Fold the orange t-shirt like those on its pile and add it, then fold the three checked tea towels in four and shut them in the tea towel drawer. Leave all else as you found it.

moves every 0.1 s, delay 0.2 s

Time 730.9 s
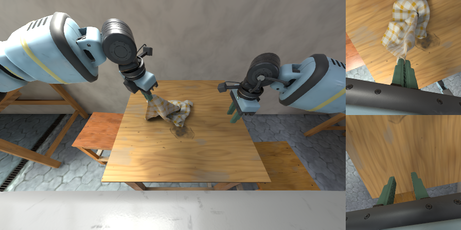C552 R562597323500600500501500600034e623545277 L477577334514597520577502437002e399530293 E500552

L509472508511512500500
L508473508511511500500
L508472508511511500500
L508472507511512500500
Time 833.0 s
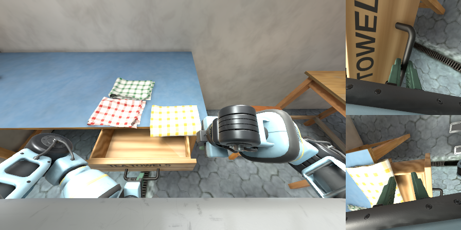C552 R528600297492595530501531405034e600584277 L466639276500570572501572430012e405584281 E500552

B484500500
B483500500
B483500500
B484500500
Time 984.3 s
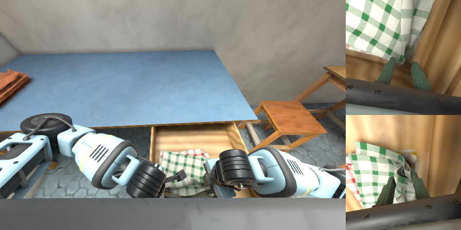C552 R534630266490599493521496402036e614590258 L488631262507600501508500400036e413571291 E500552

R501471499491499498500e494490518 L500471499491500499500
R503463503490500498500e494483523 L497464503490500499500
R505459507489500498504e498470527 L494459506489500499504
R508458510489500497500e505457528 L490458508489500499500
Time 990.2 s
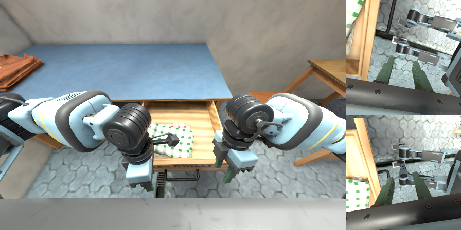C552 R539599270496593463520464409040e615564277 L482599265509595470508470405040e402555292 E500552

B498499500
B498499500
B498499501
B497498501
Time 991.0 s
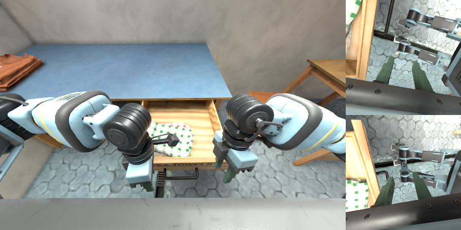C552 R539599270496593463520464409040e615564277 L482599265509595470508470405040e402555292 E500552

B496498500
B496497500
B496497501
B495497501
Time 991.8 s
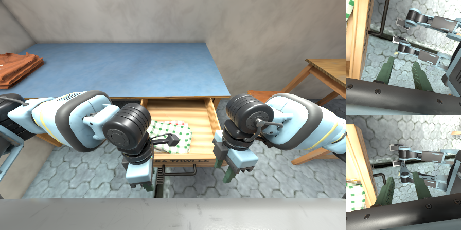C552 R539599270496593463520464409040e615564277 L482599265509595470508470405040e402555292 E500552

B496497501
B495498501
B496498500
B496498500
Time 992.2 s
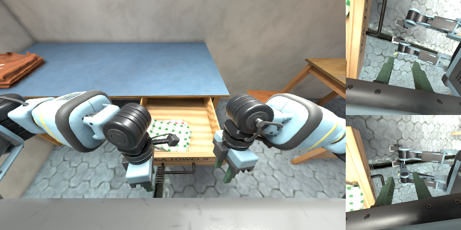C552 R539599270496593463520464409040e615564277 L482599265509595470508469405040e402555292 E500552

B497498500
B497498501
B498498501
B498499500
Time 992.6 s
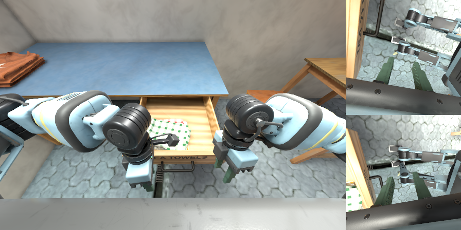C552 R539599270496593463520464409040e615564277 L482599265509595470508469405040e402555292 E500552

B498499500
hold
hold
hold
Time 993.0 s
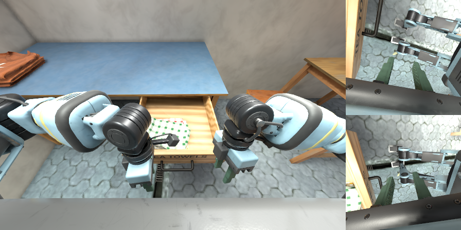C552 R539599270496593463520464409040e615564277 L482599265509595470508469405040e402555292 E500552

hold
R504499500500500500506 L503503501504501500500
R508498499500500500516e509490496 L506506502508501500500
R513496499e515483493 L509510503511502500500
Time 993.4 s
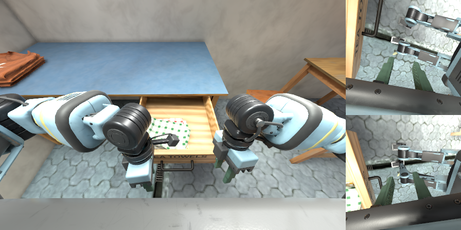C552 R539599270496593463520464409040e615564277 L482599266509595471508470405040e402555292 E500552

R515495500500500500510e516481491 L511512504514502500500
R516495500e514485490 L512513504515502501500
R515496499500500500510 L511514504515502501500
R514496499 L511515504516503500500
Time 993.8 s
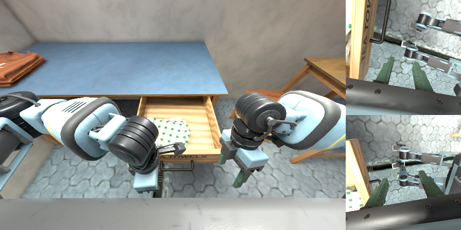C552 R545598270496593463520464409066e620558274 L486604267508599488505487401040e407555294 E500552

R513496500500500500510 L511514504516503500500
R512497500 L511514505515502500500
R512497499500500500505 L511514505515502500500
R511497499 L511515504516501500500
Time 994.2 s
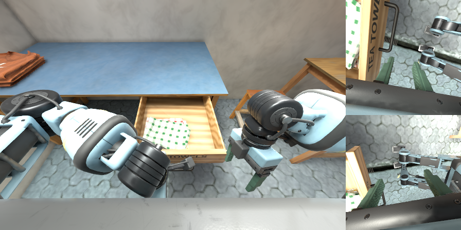C552 R551596270496593463520464409086e625555270 L491610269507599510501510401040e417556297 E500552

R510497500500500500505 L512515504516501500500
R510497500 L513515504515500500500
R510497500500500500506 L513516504515500500500
R509497500 L512516504516500500500
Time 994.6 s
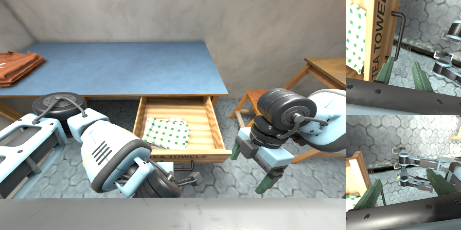C552 R555595269496593463520464409096e629553265 L496616271507594533499533406040e429559298 E500552

R508498500500500500505 L511516504516500500500e533508496
R507498500 L510517505515500500500
R506499499500500500503 L508517506515500500500
R503499500 L505518506513500500500
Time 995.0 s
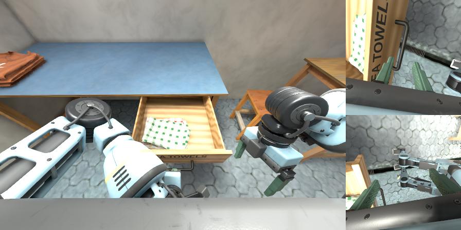C552 R559594269496593463520464409107e632552262 L501624273507584554500554416040e443563297 E500552

R502499500 L503519508510500500496
L502522515506500500500
L501524521
L499520521e492498502
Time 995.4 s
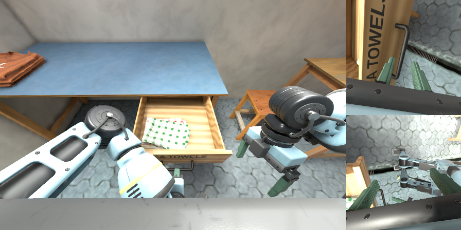C552 R561593269496593463520464409110e633551260 L503632276507573567500568426036e451568294 E500552

L499514515
L500507508
L500502502500501500497
hold
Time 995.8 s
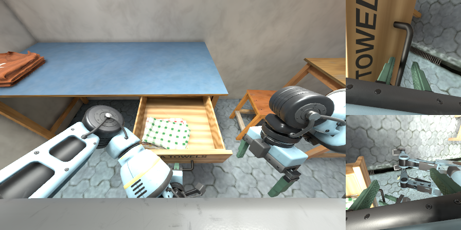C552 R561593269496593463520464409110e633551260 L504640284507573568500568427036e449568295 E500552

L499500500500500500500
hold
L500500500
hold
hold
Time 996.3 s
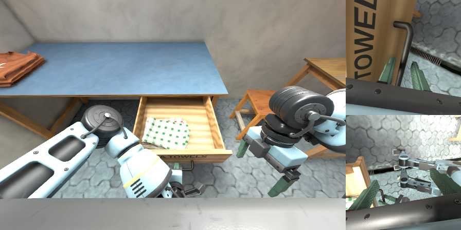C552 R561593269496593463520464409110e633551260 L503640284507573568500568427033e448568295 E500552

L500499501500500500485
L500499501500500500467
L500499501
L500499501
hold
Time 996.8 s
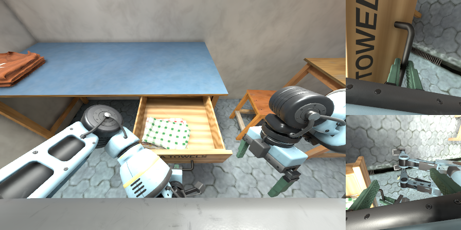C552 R561593269496593463520464409110e633551260 L503639285507573568500568427012e448568295 E500552

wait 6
L500499500
hold
hold
L500499501
L500499502
L500499505
L500499507
L500499511
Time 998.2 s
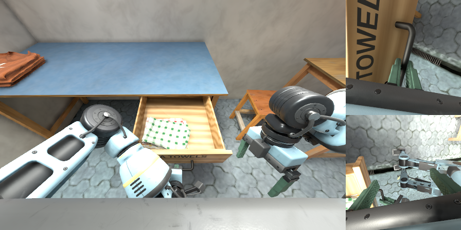C552 R561593269496593463520464409110e633551260 L503639285507573568500568427012e448568295 E500552

L500499516
L500499520
L500499522
L500499524
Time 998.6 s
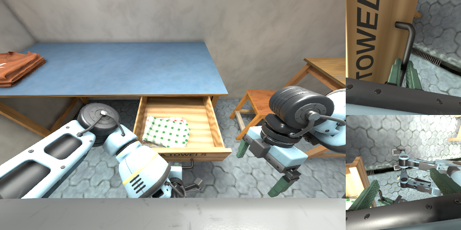C551 R561593269496593463520464409110e633552260 L503639287508574567500567426012e447567296 E500552

L500499526
L500499528
L500499531
L500499532
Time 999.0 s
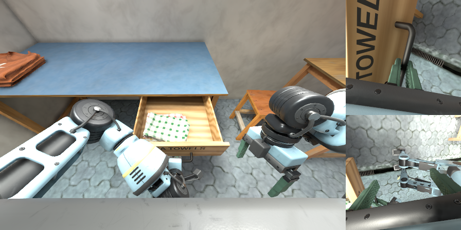C551 R561593269496593463520464409110e633551260 L503639295508574567500567426012e443565297 E500552

L500499533
L501499534
L501499534
L501499534
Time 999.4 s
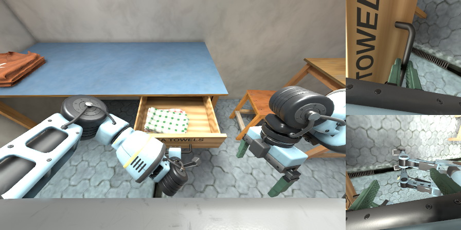C551 R561593269496593463520464409110e633552260 L503639306507574567500567426012e440562298 E500552

L501499534
L501499534
L501499534
L502499534
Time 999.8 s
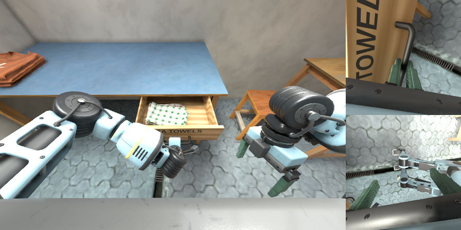C551 R561593269496593463520464409110e633552260 L503639317507574567500567426012e437559299 E500552

L502499534
L502499534
L502499533
L502499533
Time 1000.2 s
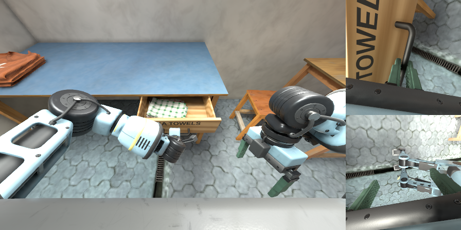C551 R561593269496593463520464409110e633552260 L503639329507574567500567426012e435558299 E500552

L502499533
L503499533
L503499532
L503499531
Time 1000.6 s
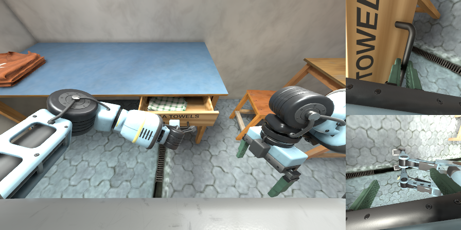C551 R561593269496593463520464409110e633552260 L503639341507574567501567426012e435558299 E500552

L503499530
L503499528
L503499526
L503499524
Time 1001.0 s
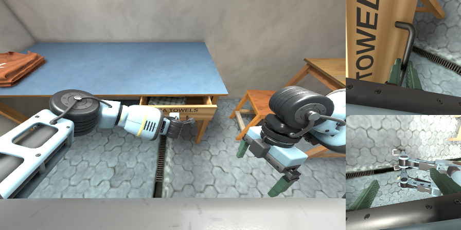C551 R561593269496593463520464409110e633552260 L503639351507574567501567426012e437558299 E500552

L504499523
L504499521
L504499519
L504499517
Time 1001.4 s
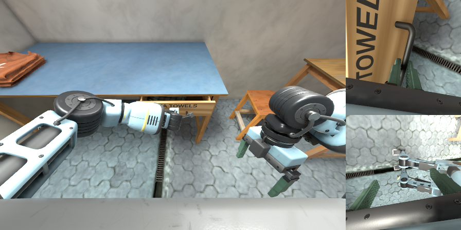C551 R561593269496593463520464409110e633552260 L503639360507574567501567426012e439559299 E500552

L504499515
L504499513
L504499512
L504499510
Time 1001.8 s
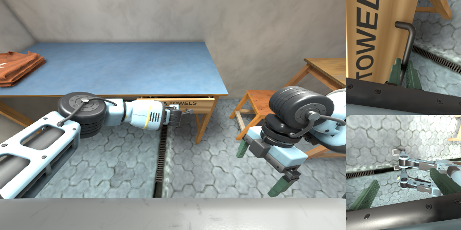C551 R561593269496593463520464409110e633552260 L503640364507574567501567426012e440560298 E500552

hold
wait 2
L504498506
L504498507
L504498509
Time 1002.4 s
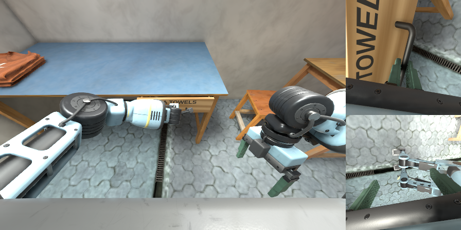C551 R561593269496593463520464409110e633552260 L503640366507574567501567426012e441560298 E500552

L504498510
L504498511
L504498511
L504498511
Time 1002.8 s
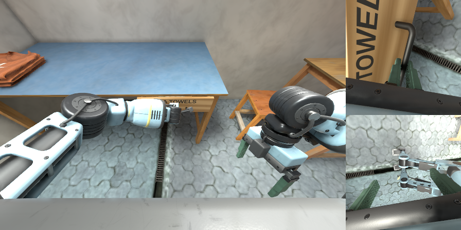C551 R561593269496593463520464409110e633552260 L503640368507574567501567426012e442560298 E500552

L504498510
L504498510
L504498510
L504498509
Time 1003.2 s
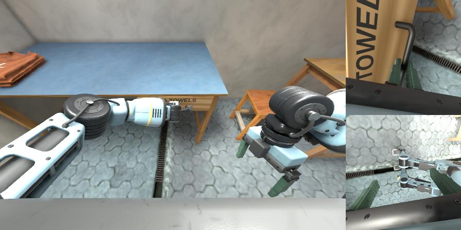C551 R561593269496593463520464409110e633552260 L503640370507574567501567426012e443561298 E500552

L504498509
L504498509
L504498510
L503498511
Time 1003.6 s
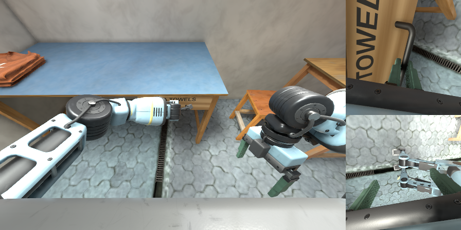C551 R561593269496593463520464409110e633551260 L503640372507574567501567426012e444561298 E500552

L503498512
L501501501500500500500
hold
hold
